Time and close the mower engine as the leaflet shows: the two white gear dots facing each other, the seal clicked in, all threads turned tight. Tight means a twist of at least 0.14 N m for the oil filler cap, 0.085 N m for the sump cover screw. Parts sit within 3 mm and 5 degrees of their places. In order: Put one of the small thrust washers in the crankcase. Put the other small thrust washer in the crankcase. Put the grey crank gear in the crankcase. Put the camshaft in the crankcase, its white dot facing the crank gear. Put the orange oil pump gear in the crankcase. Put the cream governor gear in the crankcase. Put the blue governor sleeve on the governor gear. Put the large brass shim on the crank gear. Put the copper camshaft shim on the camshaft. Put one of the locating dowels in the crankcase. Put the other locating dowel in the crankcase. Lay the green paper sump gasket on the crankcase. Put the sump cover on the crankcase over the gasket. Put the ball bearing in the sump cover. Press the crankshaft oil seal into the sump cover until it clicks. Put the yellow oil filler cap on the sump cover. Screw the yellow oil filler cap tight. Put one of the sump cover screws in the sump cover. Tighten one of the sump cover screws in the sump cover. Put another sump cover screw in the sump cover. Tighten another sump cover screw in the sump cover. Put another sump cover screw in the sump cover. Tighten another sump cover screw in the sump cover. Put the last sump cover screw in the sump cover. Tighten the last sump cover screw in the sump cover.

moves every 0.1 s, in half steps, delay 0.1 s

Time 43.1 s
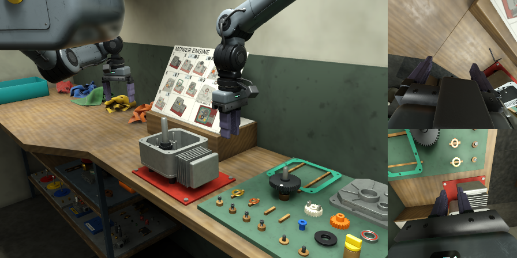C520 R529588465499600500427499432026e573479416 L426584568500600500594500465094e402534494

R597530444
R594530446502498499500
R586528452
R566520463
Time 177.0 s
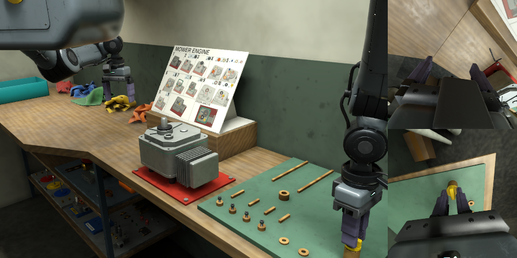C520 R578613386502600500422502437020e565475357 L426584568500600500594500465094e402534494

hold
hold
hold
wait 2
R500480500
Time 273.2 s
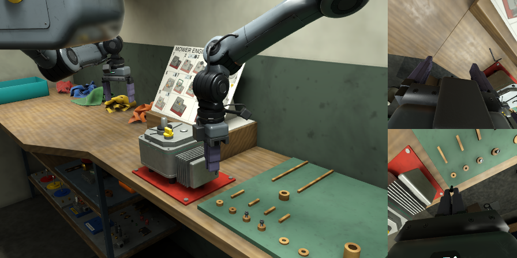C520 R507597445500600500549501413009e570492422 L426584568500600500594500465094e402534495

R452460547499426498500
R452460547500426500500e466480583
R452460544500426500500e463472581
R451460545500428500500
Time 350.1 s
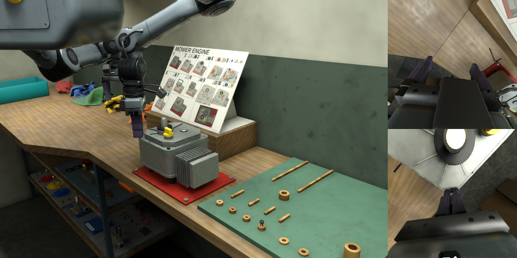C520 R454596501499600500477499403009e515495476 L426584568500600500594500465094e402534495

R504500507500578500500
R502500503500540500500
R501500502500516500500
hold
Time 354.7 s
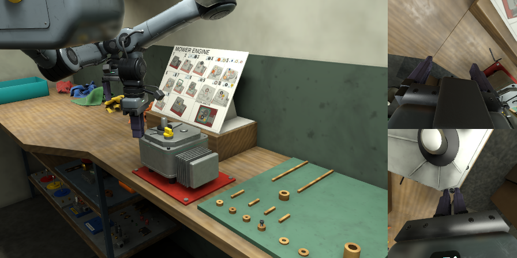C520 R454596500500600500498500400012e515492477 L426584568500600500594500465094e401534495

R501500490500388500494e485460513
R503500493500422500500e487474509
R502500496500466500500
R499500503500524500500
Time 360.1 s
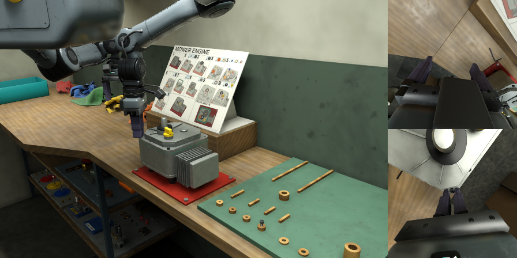C520 R454596500500600499509499400013e513490478 L426584568500600500594500465094e401533495

R503500493500424500500
R502500499500466500500
R499500503498522501500
R497500507500570500500
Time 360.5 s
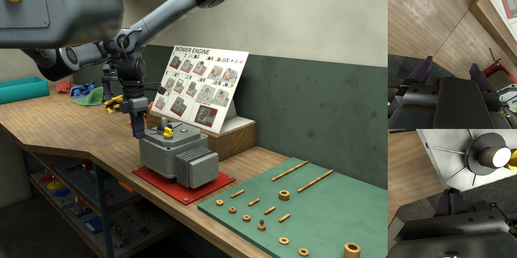C520 R454596499501600499551499414009e512488478 L426584568500600500594500465094e401533495

R498500508500600500500
R499500510500612500500e512534489
R501500509500616500497e514530488
R504498509500610500503e515528487
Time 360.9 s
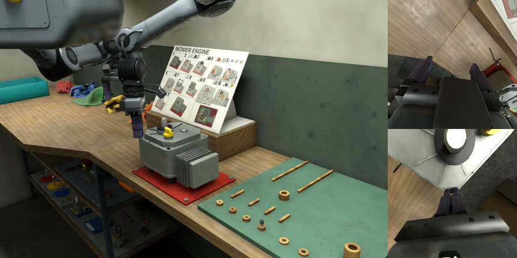C520 R454596501500600499477499403009e515495476 L426584568500600500594500465094e402534495

R504498507500578500500
R502498503500540500500
R501498502500516500500
hold
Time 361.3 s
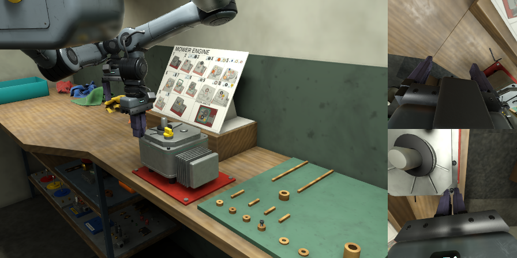C520 R454596502500600499434499425012e516498475 L426584568500600500594500465094e401533495

hold
hold
hold
R499500498500470500500
R497500495500438500500
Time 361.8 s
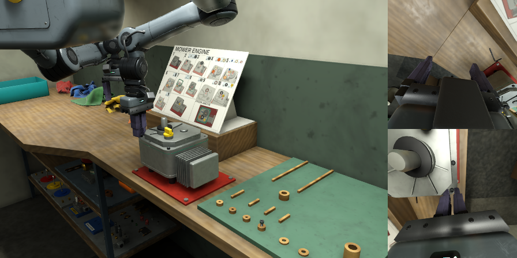C520 R454596502500600499435499424012e516498475 L426584568500600500594500465094e401533495

R496500493500412500500
R497502492500392500500e489464512
R501500490500384500500e487460513
R501500490500390500495e492460510
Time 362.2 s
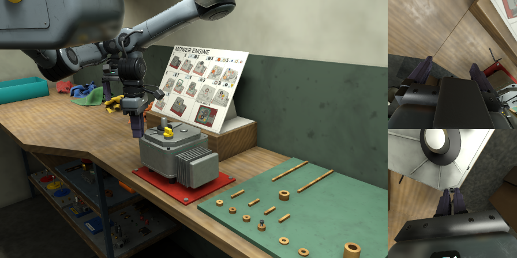C520 R454596500500600499501499400012e513491478 L426584568500600500594500465094e401533495

R503500493500424500500
R502500499500464500500
R500500500500512500500
R498500504500556500496
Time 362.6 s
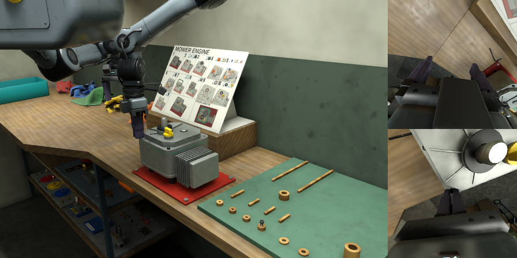C520 R454596499501600499545499411009e513488478 L426584568500600500594500465094e402534495

R497500507500588500500
R499500510500608500500
R501500509500614500500e508532490
R504500509500610500510e508528490
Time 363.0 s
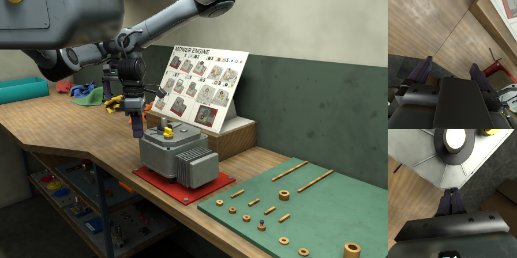C520 R454596501500600499477499403009e515495476 L426584568500600500594500465094e402533495

R503500508500578500504e509518492
R502500503500534500500
R500500500500486500500
R499500496500446500500
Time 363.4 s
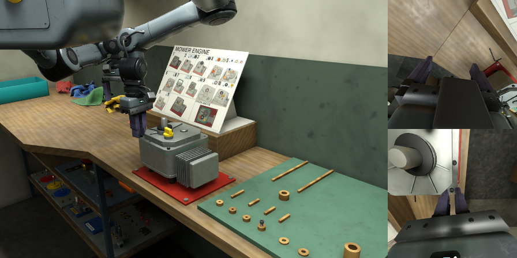C520 R454596502500600499437499422019e515497475 L426584568500600500594500465094e402534495

R497500492500412500500
R496500491500392500500
R499500491500386500500e489460512
R502500492500390500494e491458511
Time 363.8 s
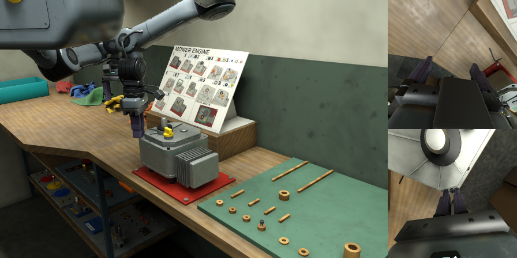C520 R454596500501600499501499400013e513491478 L426584568500600500594500465094e401533495

R503498493500422500500
R501498497500464500500
R500498500500514500500
R498498504500554500497
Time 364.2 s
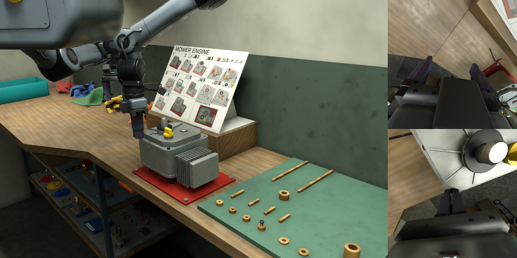C520 R454596499501600500544499410009e513488478 L426584568500600500594500465094e401533495

R500498507500586500497
R499498510500608500497e511530491
R502498511500616500497e508532490
R504498509500610500504e509530489
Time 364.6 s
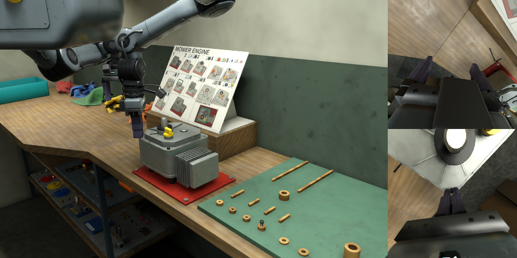C520 R454596501500600499477499403009e515495476 L426584568500600500594500465094e402534495

R504498507500578500500e509518492
R502498503500536500500
R500498500500486500500
R498498497500446500500
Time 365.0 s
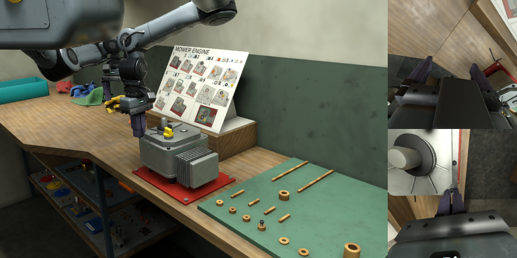C520 R454596502500600499437499422013e516497475 L426584568500600500594500465094e402533495

R497500492500412500500
R496502491500392500500e489466512
R501500490500386500500e487460513
R502500492500390500494
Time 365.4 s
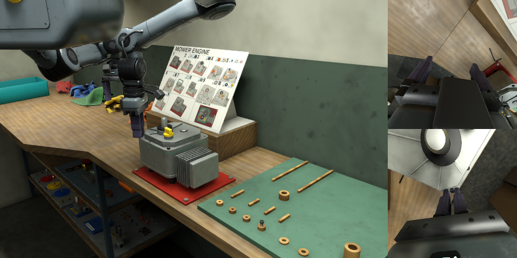C520 R454596500500600500501500400013e513491478 L426584568500600500594500465094e402534495

R503500493500422500500
R501500497500464500500
R498500501500514500500
R498500504500556500500
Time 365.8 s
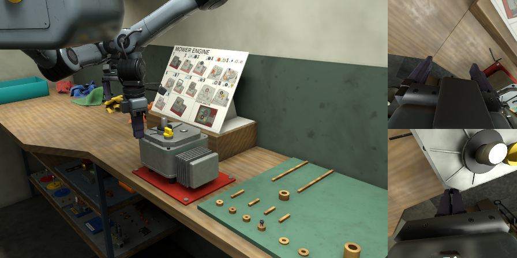C520 R454596499501600500545499411009e513489478 L426584568500600500594500465094e402533495

R497500507500588500497
R498500508500608500497e511528491
R499500510500616500497
R501500509500610500504
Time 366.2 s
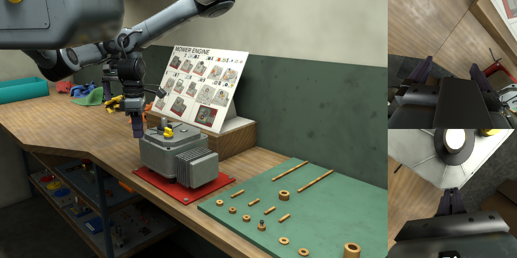C520 R454596500501600499477500403009e514495476 L426584568500600500594500465094e402534495

R503500508501576502500
R502500503501540502500
R501500502500516500500
R501500502
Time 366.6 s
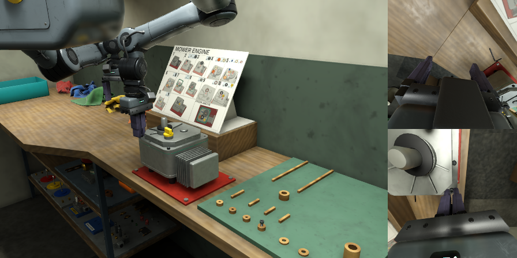C520 R454596502500600500434500425013e516499475 L426584568500600500594500465094e402534495

hold
R500500500500500500500
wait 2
R498500497500462500500
R497498495500424500500e492472510
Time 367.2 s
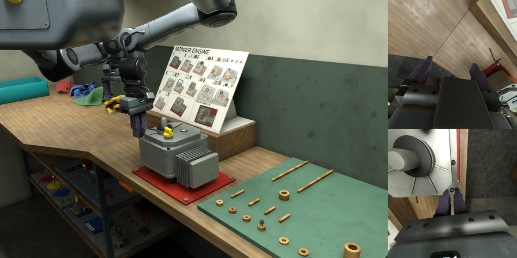C520 R454596502500600499436500423013e516498475 L426584568500600500594500465094e402534495

R497498492500412500500
R499498491500410500500
R499498491500410500500
R500498493500418500487e489472509
